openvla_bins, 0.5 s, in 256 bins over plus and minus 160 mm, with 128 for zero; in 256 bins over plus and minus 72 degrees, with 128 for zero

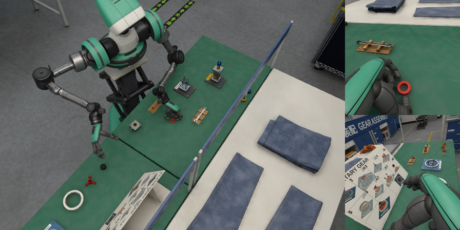R -322 166 1442, 64 67 37, -50 73 -46, 96, tips 15 -12 123, 21 106 124, 4 106 125, -13 107 122, -28 104 102. L 2 38 1850, -6 90 42, -100 -8 3, 26, tips 16 -19 107, 16 -75 108, 6 -44 74, -10 -40 66, -21 -39 60. Base. Camera 1574, 2 -55 -84

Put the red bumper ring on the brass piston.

128 128 128 128 128 128 255 128 128 128 128 128 128 128 128 128 128 128 128 128 128 128 128 132 132 128 128 128 51 128 124 128 128 132 128 128 128 128 128 128 128 128 128 128 128 128 128
